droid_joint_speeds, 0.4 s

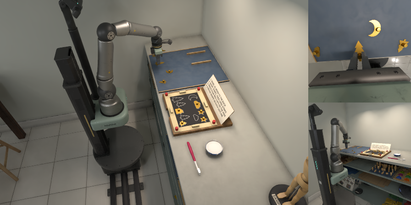R joints -12 8 18 111 -2 61 31, 408 203 70, 0 1 -100, 0 -100 -1, 11. Torso joints 279. Base. Camera 232 -1123 1010, 6 70 -71, 98 -16 -8

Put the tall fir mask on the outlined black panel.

[0.34, -0.16, -0.25, 0.17, 0.07, -0.03, -0.62, 1.00, 0.000, 0.000, 0.000, 0.000]
